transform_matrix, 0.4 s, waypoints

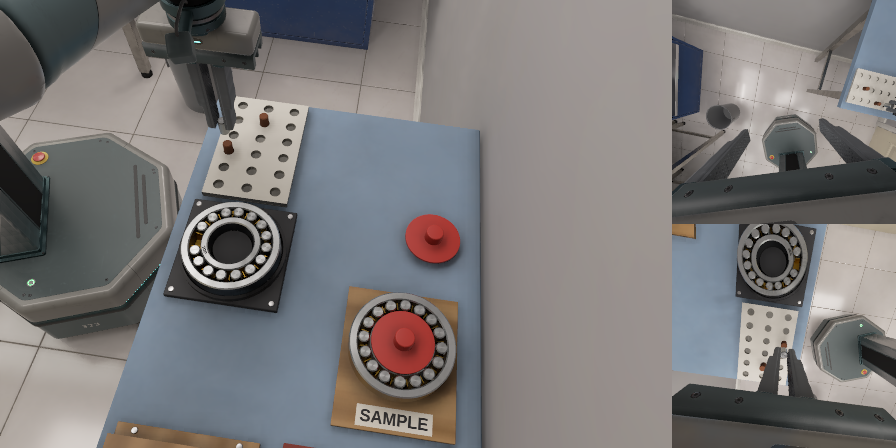R 485 -362 85, 0 1 -100, -93 36 0, 13. L 519 -15 252, 0 0 -100, 0 -100 0, 128. Camera 511 -854 620, 15 48 -87, 97 -23 4
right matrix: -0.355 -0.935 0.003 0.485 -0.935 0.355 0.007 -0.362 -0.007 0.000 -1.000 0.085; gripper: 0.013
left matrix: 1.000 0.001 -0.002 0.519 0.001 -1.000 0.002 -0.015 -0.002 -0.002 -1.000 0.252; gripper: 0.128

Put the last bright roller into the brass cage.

right matrix: -0.356 -0.935 -0.001 0.443 -0.935 0.356 -0.001 -0.470 0.001 0.000 -1.000 0.083; gripper: 0.009
left matrix: 1.000 0.001 -0.001 0.519 0.001 -1.000 0.001 -0.014 -0.001 -0.001 -1.000 0.252
